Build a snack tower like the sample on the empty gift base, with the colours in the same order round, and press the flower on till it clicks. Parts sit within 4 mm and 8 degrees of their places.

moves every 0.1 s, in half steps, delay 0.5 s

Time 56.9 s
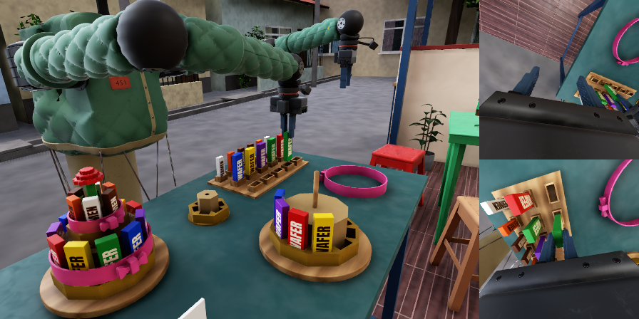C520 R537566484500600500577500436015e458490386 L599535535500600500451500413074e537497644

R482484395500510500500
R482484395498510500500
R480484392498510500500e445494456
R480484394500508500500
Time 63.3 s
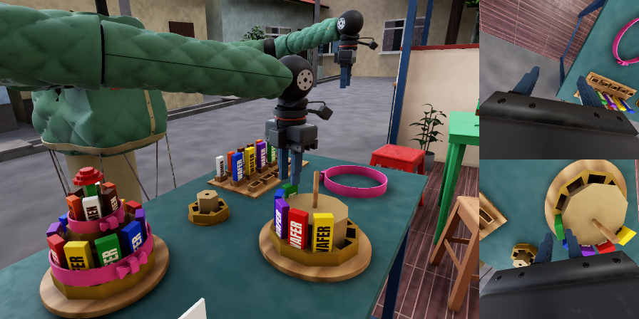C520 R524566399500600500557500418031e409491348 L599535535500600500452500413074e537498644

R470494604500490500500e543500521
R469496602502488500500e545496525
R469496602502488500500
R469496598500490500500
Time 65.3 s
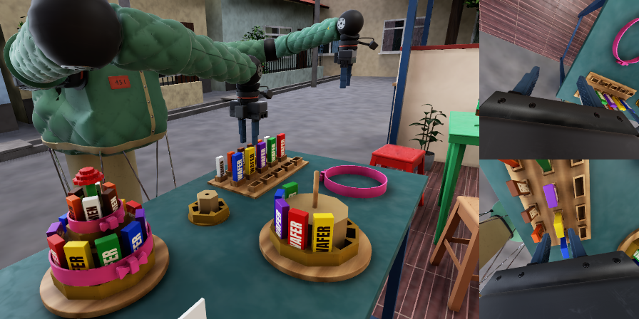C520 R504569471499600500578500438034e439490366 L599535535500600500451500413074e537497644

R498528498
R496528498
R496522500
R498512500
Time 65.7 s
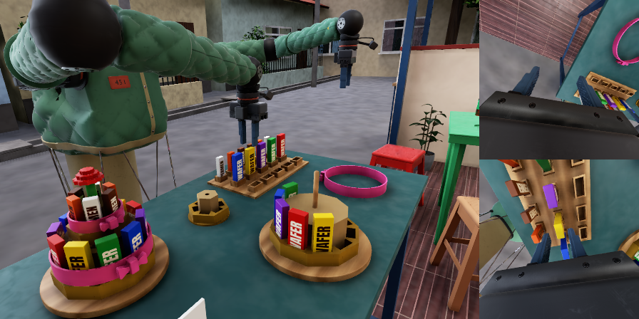C520 R505569471500600500579500438034e439490366 L599535535500600500452500413074e537497644

R498504500
hold
R496498500502500500478
hold
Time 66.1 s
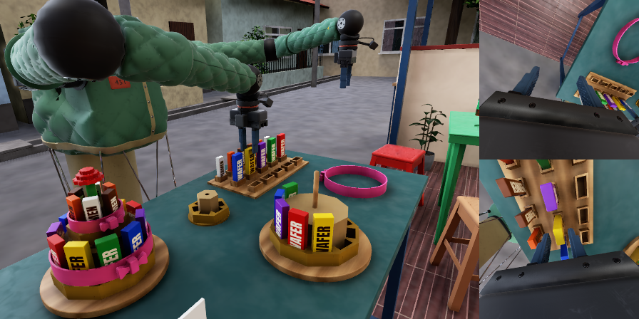C520 R505576471500600500579500438034e439494366 L599535535500600500452500413074e537497644

R498498498500500500500
hold
R498496500500500500495
hold
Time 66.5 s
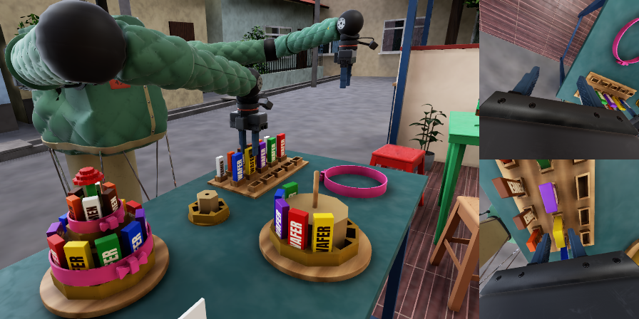C520 R505577471500600500579500438034e439495366 L599535535500600500452500413074e537497644

hold
R498482500
R498466498
R498452496500506498500
R499448490500512500500e496474500
R507456477500516500500
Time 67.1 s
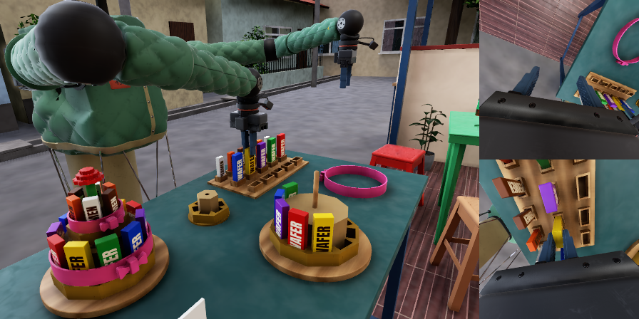C520 R505577471500600500579500438015e439495366 L599535535500600500452500413074e537497644

R516466462500518500500
R524480443500522500500
R532482424500528500500
R536484411500530500500
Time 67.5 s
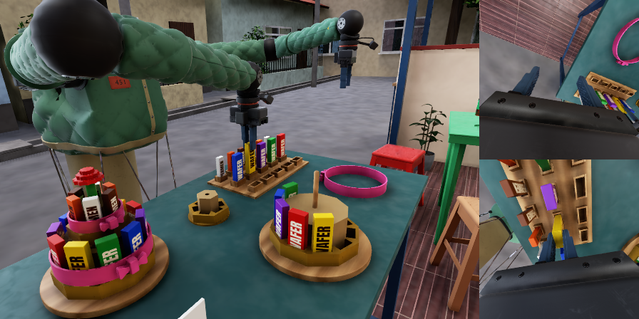C520 R505570471501600500577500436015e438490366 L599535535500600500452500413074e537497644

R539482403498532500500e472496481
R539482403498534500500e474496483
R543480400498536498500e476498485
R541482403500534498500e481500488
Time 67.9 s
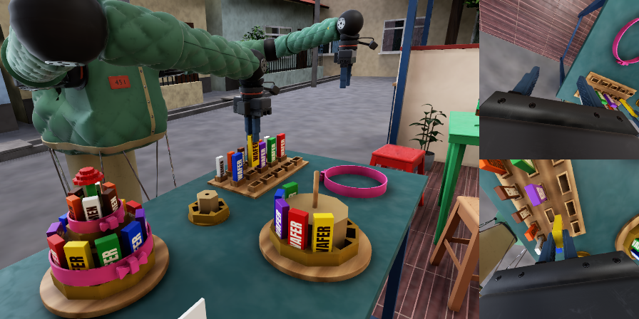C520 R509564461500600500567500425015e432488361 L599535535500600500451500413074e537497644

R541482401500534498500
R539482405500532500500
R540482407498532500500
R533484418498528498500
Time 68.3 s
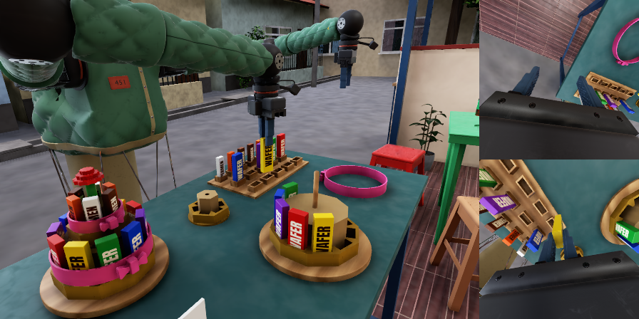C520 R518560441500600500546500411015e424486357 L599535535500600500452500413074e537497644

R530486426500526498500
R523492441500522498500
R517502456500518500500
R511516471498516500500
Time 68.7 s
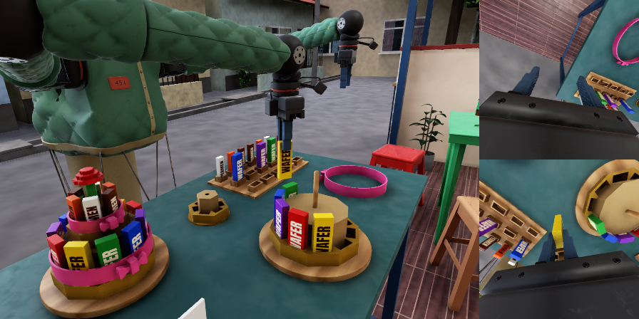C520 R527557420500600500523500403015e420485354 L599535535500600500452500413074e537498644

R504528483498516500500
R499534492
R497536494e513520505
R498528496
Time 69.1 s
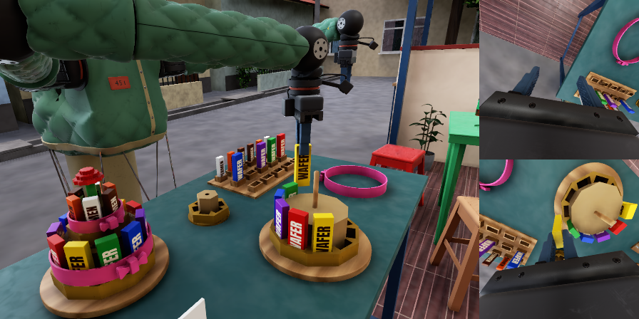C520 R534556405500600500505500400015e418486353 L599535535500600500452500413074e537498644

R498518498
R496508498
hold
hold
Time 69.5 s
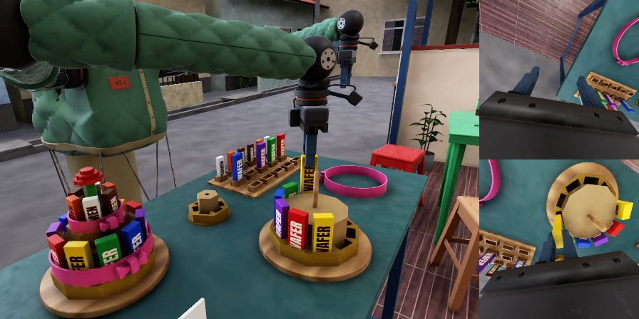C520 R535562402500600499496499400015e419489353 L599535535500600500452500413074e537497644

hold
hold
hold
hold
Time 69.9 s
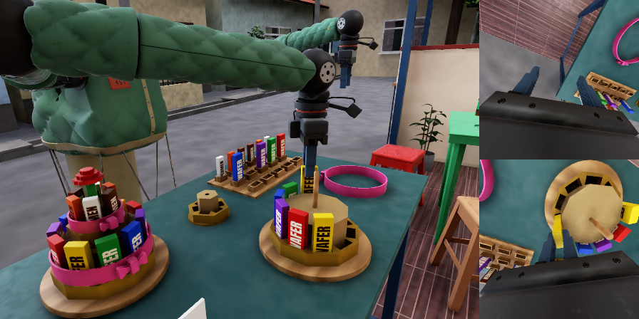C520 R535566401500600499496499400015e419490353 L599535535500600500452500413074e537497644

R498500500
R498502500502502500500
R498506500
R498508500
R498508500
R498508500
R498506500
R496506500
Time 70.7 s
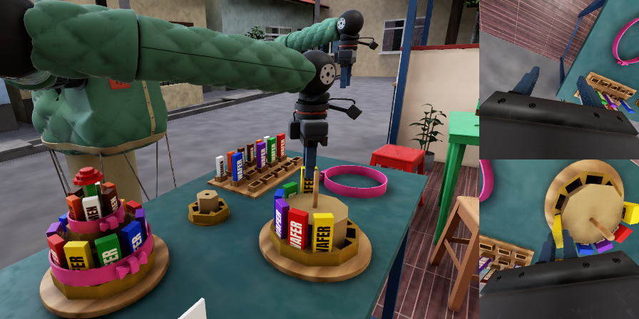C520 R535567401500600500495500400015e419491353 L599535535500600500452500413074e537497644

R496508498
R498508498
R498508498
R498508500
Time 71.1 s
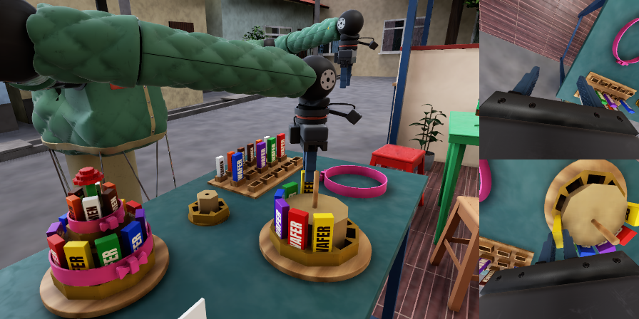C520 R536570401500600500496500400015e420492353 L599535535500600500452500413074e537497644

R496508500
R496508500
R496508500
R498508500
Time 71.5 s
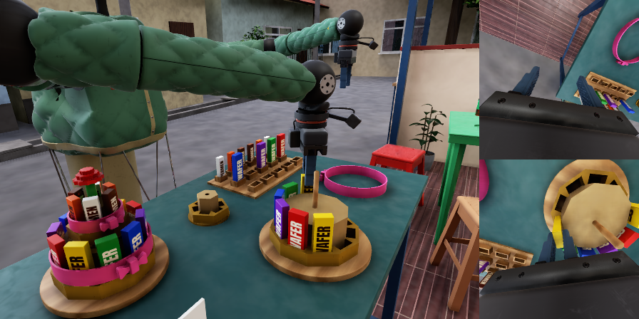C520 R536572401500600500496500400015e420493353 L599535535500600500452500413074e537497644

R498506498
hold
hold
hold
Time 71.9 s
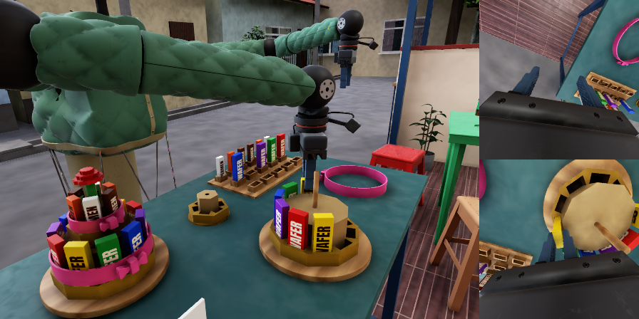C520 R535574401500600500496500400015e420495353 L599535535500600500452500413074e537497644

R496498500498500500511
hold
hold
hold
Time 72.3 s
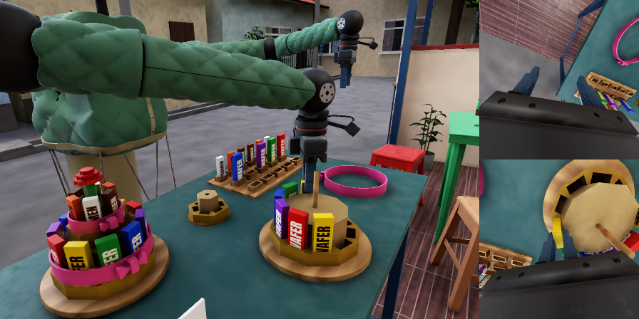C520 R535575401500600500496500400015e420495353 L599535535500600500452500413074e537497644

hold
hold
R498488500
R498474500
R498460502500498498500
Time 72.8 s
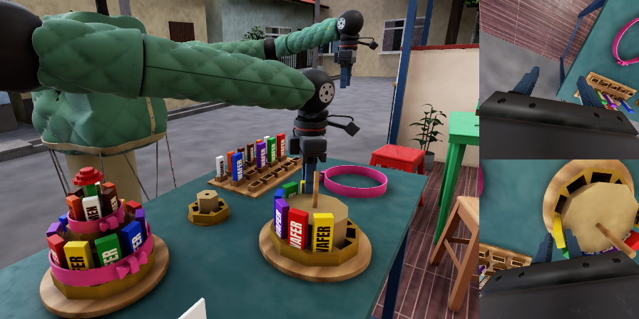C520 R535575401500600499496499400026e420495353 L599535535500600500452500413074e537497644

R497450506500494498500
R496454519502490500508
R496468537500486500500
R497484559500482500500
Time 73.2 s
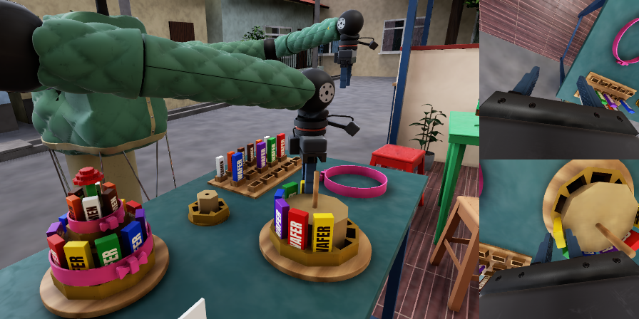C520 R535574401500600499496499400026e420494353 L599535535500600500452500413074e537497644

R497492579500480500500e541498526
R497494593500478500500e548498531
R496494605500476500500e554498536
R495494611500476500500e559504540
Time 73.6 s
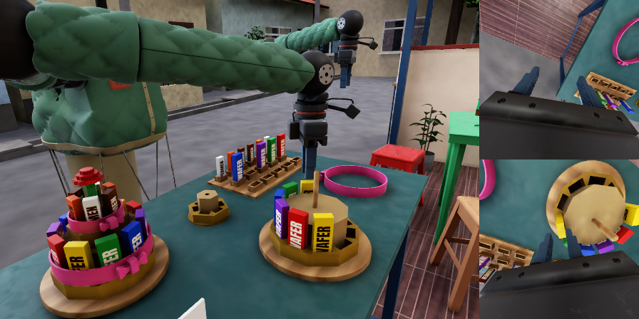C520 R535565404501600500501500400027e420490354 L599535535500600500452500413074e537497644

R495494613500476500500e561506543
R497496613500474500500e564512547
R496496609502474500500e562508549
R497494611502474500500
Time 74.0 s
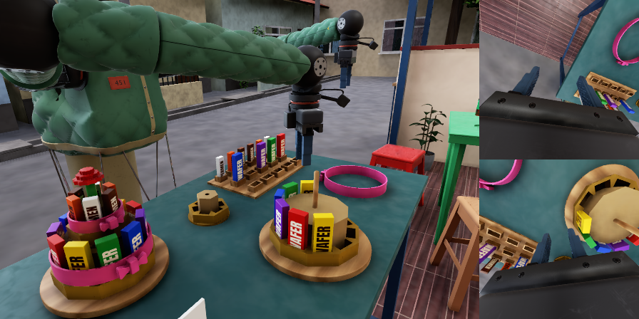C520 R535564422501600499516499401034e428488359 L599535535500600500452500413074e537498644

R495494611500474500500
R495494613500474500500
R496494609500476500500
R497494611502476500500
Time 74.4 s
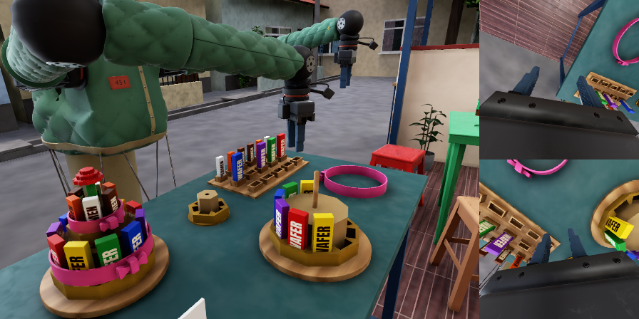C520 R535563446501600499534499406034e439488367 L599535535500600500451500413074e537497644

R496496609502476500500
R494496607500476500500
R495494599500476500500
R496496587502480498500
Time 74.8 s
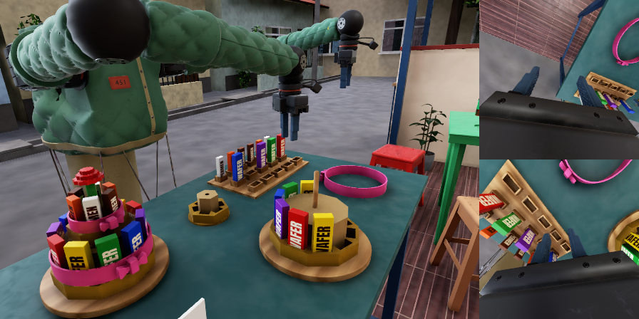C520 R535563470500600499552499414034e452487379 L599535535500600500452500413074e537497644

R496500573502482498500
R496506551500486500500
R496518535500486500500
R496524521500488500500
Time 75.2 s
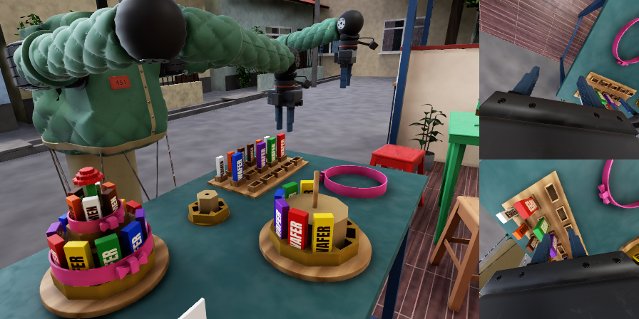C520 R535563493500600499566499425034e463488393 L599535535500600500451500413074e537497644

R499522508
R498514502
hold
hold
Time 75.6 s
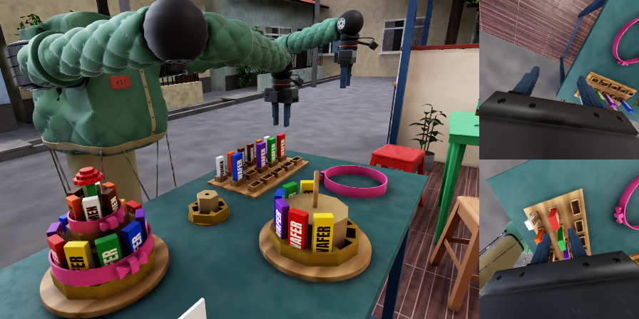C520 R534564507500600500575500434034e469490401 L599535535500600500451500413074e537497644

hold
R498508498
R498520498e505516506
R498528498e507520509
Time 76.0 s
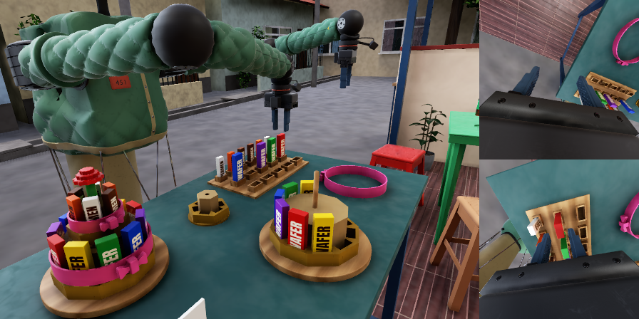C520 R535569509500600500578500437034e470492402 L599535535500600500451500413074e537497644

R498528500
R496522500
R496514500
hold
